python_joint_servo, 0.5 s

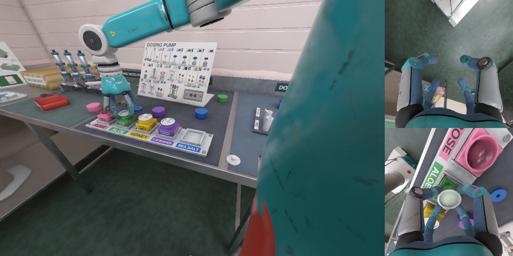R joints 74 43 -82 65 -90 74 -58, 569 -267 59, 1 0 -100, 8 -100 0, 44, tips 0 -28 123, 29 0 123, 0 29 123, -28 0 124. L joints 73 64 -76 132 -97 82 -97, 334 218 137, 1 0 -100, -100 1 -1, 59, tips 0 36 123, 36 0 123, 0 -36 123, -36 0 123. Torso joints 485. Base. Head -54 34. Camera 128 -72 274, 48 -67 -57, -81 -58 0
right.servo_j([1.300, 0.752, -1.430, 1.130, -1.570, 1.288, -1.020])
right.gripper.move(0.044)
right.move_thumb(0.000, -0.028, 0.123)
right.move_index(0.029, 0.000, 0.123)
right.move_middle(0.000, 0.029, 0.123)
right.move_ring(-0.028, 0.000, 0.124)
left.servo_j([1.279, 1.122, -1.322, 2.303, -1.684, 1.428, -1.697])
left.gripper.move(0.059)
left.move_thumb(0.000, 0.036, 0.123)
left.move_index(0.036, 0.000, 0.123)
left.move_middle(0.000, -0.036, 0.123)
left.move_ring(-0.036, 0.000, 0.123)
torso.move(0.485)
base.move(0.000, 0.000, 0.000)
head.move(-0.950, 0.602)

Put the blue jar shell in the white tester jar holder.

right.servo_j([1.310, 0.920, -1.417, 1.340, -1.558, 1.318, -0.900])
right.gripper.move(0.062)
right.move_thumb(0.000, -0.037, 0.123)
right.move_index(0.038, 0.000, 0.123)
right.move_middle(0.000, 0.038, 0.123)
right.move_ring(-0.039, 0.000, 0.124)
left.servo_j([1.279, 1.122, -1.322, 2.303, -1.684, 1.428, -1.696])
left.gripper.move(0.060)
left.move_thumb(0.000, 0.037, 0.123)
left.move_middle(0.000, -0.037, 0.123)
